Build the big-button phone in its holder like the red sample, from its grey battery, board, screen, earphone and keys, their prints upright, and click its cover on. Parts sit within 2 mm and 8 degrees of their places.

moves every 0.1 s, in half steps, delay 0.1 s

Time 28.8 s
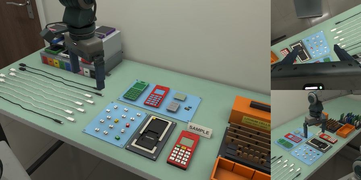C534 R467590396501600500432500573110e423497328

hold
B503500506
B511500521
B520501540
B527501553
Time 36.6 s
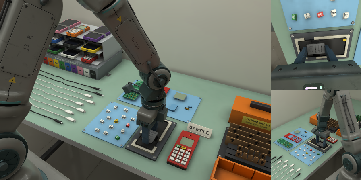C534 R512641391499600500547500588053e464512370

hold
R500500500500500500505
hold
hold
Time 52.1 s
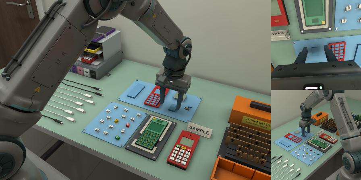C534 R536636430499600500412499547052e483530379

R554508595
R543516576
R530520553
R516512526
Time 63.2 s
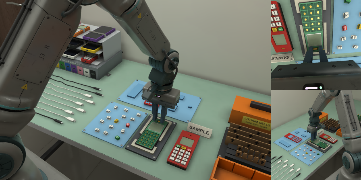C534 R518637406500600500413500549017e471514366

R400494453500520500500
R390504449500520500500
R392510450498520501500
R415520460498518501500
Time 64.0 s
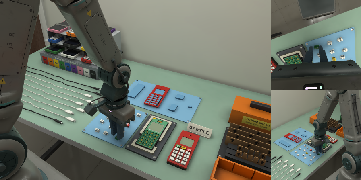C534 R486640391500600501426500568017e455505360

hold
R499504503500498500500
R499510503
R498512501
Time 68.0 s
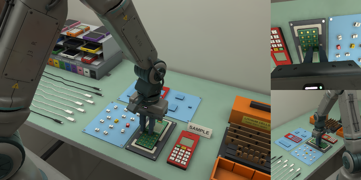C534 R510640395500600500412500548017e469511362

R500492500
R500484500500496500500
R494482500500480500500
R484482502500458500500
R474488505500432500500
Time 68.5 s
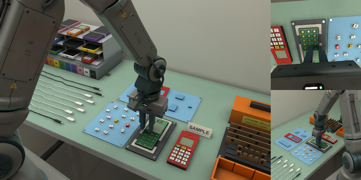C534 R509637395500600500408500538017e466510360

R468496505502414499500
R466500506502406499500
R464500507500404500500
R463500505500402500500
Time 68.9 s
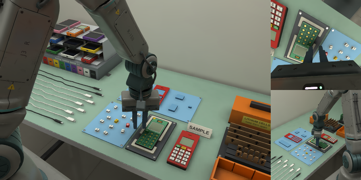C534 R502636397500600500403500475017e466508356

R463500505500402500500
R463504505501404502500
R467512508501408502500
R472520506500426500500
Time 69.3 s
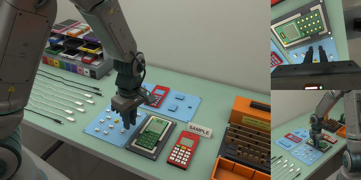C534 R494637398500600500445500417017e466508354

R480524503502448499500
R490518502500474500500
Re511504496
R500500500500500500500
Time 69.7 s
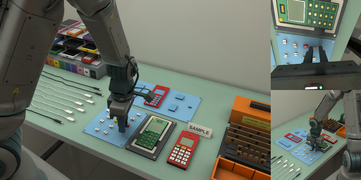C534 R491641399500600500475500403017e469510354

hold
hold
hold
R500504500
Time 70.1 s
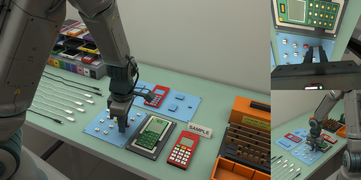C534 R491641399500600500475500403017e470510354

R500510500
R500512500
R500510500
R500506500
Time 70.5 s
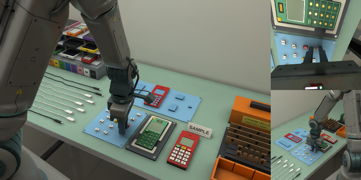C534 R491643399500600500475500403017e471511355

hold
hold
R500500500500500500493
hold
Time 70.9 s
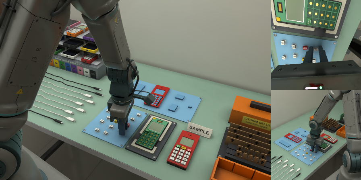C534 R491643399500600500475500403016e471511355

hold
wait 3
R500492500
R502480499500502500500
R508464497500520500500
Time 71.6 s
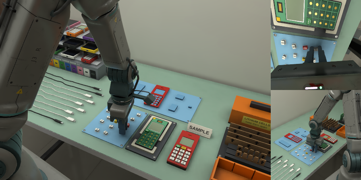C534 R491642399500600500475500403012e470510354

R515454495500542500500
R523468492500568500500
R530490489500586500500
R535500490500594500500
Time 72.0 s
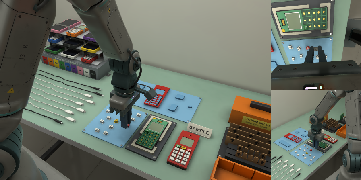C534 R495635397500600500440500420012e465507352

R534500488498596501500
R531500487498596501500
R532502488500596500500
R533502490499596498500
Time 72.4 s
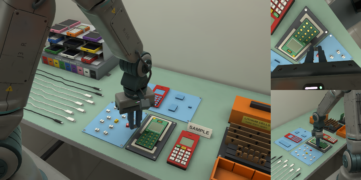C534 R502635395500600500402500480012e465508355

R533500490499594498500
R526506490500574500500
R516514492500550500500
R509512497500526500500
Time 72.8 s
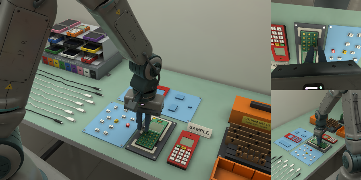C534 R508636392500600500409500540012e466509358

hold
hold
hold
hold
R500506500
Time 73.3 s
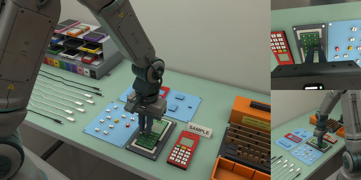C534 R509637392500600500412500547012e466509358

R498512501
R498514501
R500512500500502500500
hold
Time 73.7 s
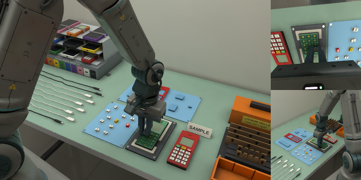C534 R509639392500600500412500547012e468510359

R500502500
R500500500
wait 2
R500500500500500500505
hold
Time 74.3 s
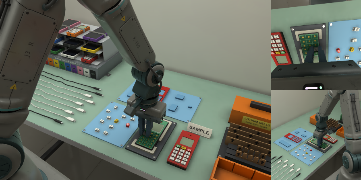C534 R509640392500600500412500548014e468510360

hold
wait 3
R500492500
R499484503500496500500
R490480514500482500500
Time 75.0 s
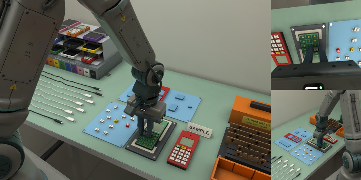C534 R509639392500600500412500547017e467510359

R479484531500464500500
R465490551500442500500
R457496563500424500500
R452500568500418500500
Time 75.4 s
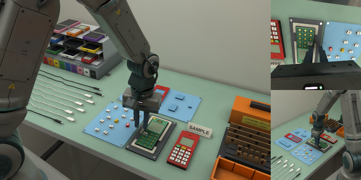C534 R503636401500600500401500515017e465509360

R451500571500418500500
R451500571501416502500
R451500571501416502500
R453506570502418499500
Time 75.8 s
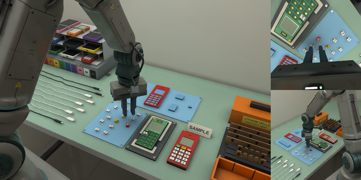C534 R493636416500600500411499454017e467512366

R452512566502420499500
R462520554501436502500
R475524537501456502500
R490518519500478500500
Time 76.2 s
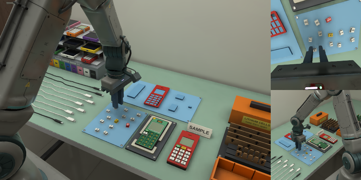C534 R484639429500600499447499415017e470516372

R495506504
hold
hold
hold
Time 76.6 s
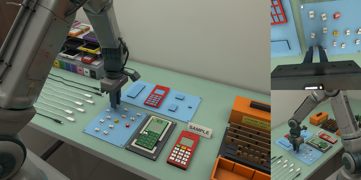C534 R483641430500600499453499412017e470517373

hold
R502504499
R503508501
R501510502
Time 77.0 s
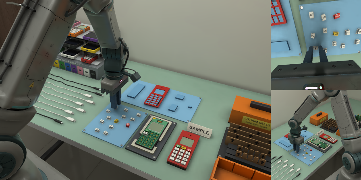C534 R483641430500600499452499412017e471517374

R500510500
hold
hold
R500500500502500499493
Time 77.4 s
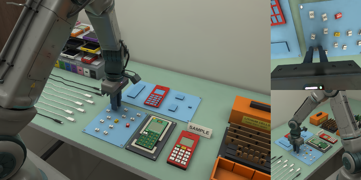C534 R483643431500600500452500412017e471518374

hold
hold
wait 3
R500492500
R501482497498504501500
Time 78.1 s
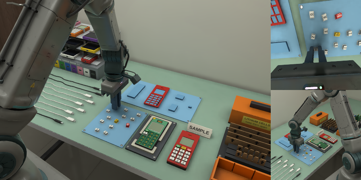C534 R483643431500600500452500412012e471518374

R509466484498518501500
R520456467500536500500
R531468444500558500500
R541490430500576500500
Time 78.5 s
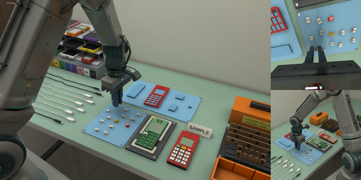C534 R486635425500600500436500423012e467512367

R545500426500582500500
R545500426500584500500
R545500424498584501500
R545500424498582501500
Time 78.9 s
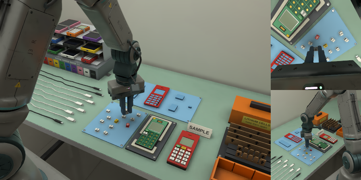C534 R495635409500600500403500475012e464509361

R545500424498582501500
R542502427499580498500
R535508443499564498500
R524512460498542501500
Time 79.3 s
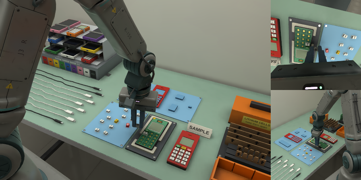C534 R505635393500600501406500535012e464508357

R511508479498522501500
R504502494
hold
hold
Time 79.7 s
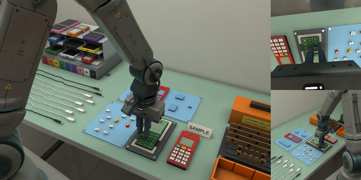C534 R507637389500600500412500548012e465508357

hold
hold
R500508500
R500514500
R500514500
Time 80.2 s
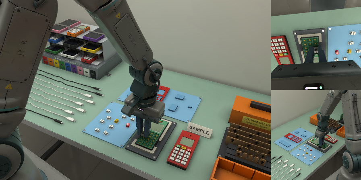C534 R507638389500600500412500548012e466509358

R500512500
hold
hold
hold
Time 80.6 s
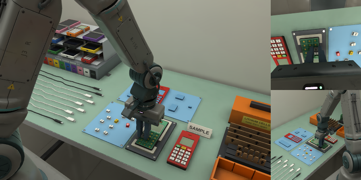C534 R507640389500600500412500548012e467510358

R500500500500500500505
hold
hold
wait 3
R500492500
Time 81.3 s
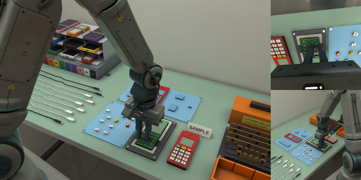C534 R507640389500600500412500548017e467510358

R498486501500504500500
R493482505500520500500
R486484507500542500500
R479490512500568500500
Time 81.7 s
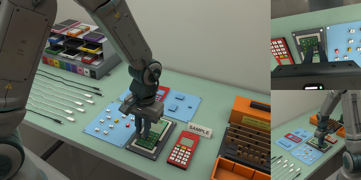C534 R505636390500600500421500561017e463508358

R472496517500588500500
R470500517500598500500
R470500517498598501500
R470500517498598501500
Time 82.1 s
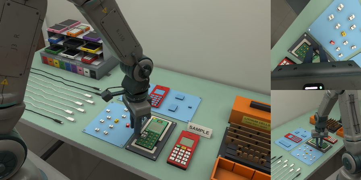C534 R499636394500600500478500598017e457507363

R468500518497598499500
R468500516499598498500
R470498517500598500500
R470498517500600500500
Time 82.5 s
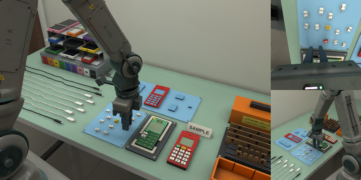C534 R492636398500600500550500587017e450506368

R470500517500600500500
R468500518500598500500e473500514
R470502517500598500500e474500516
R470506517497598499500e471502521
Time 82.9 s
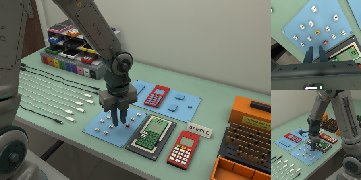C534 R486636402500600501595500530017e444506372

R470512517497594499500e474506527
R477520513500576500500e481510528
R486524507500554500500
R493516505500528500500
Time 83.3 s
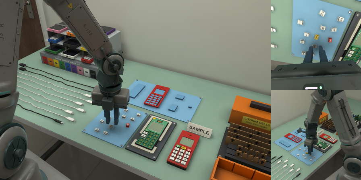C534 R481640405500600500596500473017e440508378

R496506501
hold
hold
hold
R500504500
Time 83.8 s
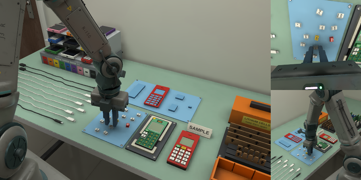C534 R480641405500600500595500470017e440509378

R500508500500502500500
R500512500
R500510500
R500506500
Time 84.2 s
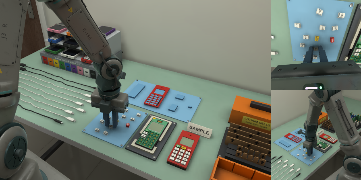C534 R480643405500600500595500469017e441510380

hold
hold
R500500500500500500493
hold
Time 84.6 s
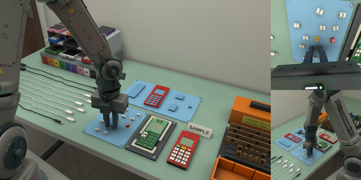C534 R480643405500600500595500469012e441510380

hold
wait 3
R500492500
R502480499500496500500
R507464495502478499500
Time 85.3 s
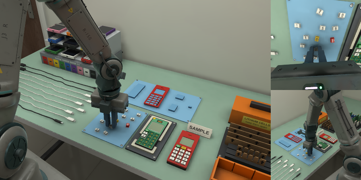C534 R480641405500600500595500470012e440509379

R514456491500458500500
R522470484500432500500
R527490480500412500500
R529500479501404502500
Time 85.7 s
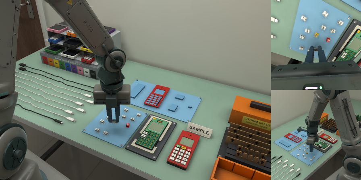C534 R484635402500600500598500517012e442506371

R529500479501402502500
R529500479500400500500
R529500479500400500500
R529500479500402500500
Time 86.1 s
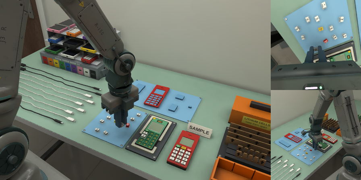C534 R491635397500600500560500580012e449506367

R529500479500402500500
R529500479501402502500
R530500478501402502500
R530500478502402499500
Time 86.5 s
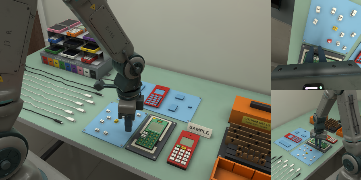C534 R497635392500600500491500600012e455506362

R529500479502402499500
R529500479500402500500
R527502482500404500500
R522508485500424500500
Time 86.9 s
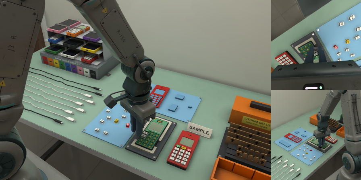C534 R503635388500600500427500568012e460506357

R515512488500448500500
R507510495500472500500
R501504497
hold
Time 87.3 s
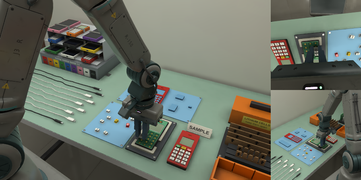C534 R505637386500600500412500548012e463507356

hold
hold
R500508500
R500514500
R501514502
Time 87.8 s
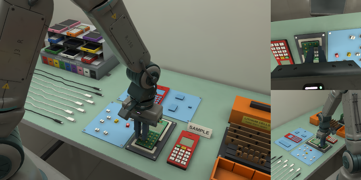C534 R505638386500600500412500548012e464508357

R501510502
R500506500
hold
hold
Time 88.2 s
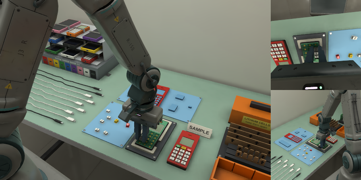C534 R505640386500600500412500548012e465509358

R500500500500500500505
hold
hold
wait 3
R500494500
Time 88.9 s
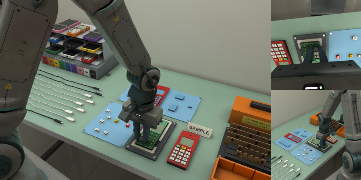C534 R505640386500600500412500548017e465509358

R497486503
R485480518
R469480539
R450488563
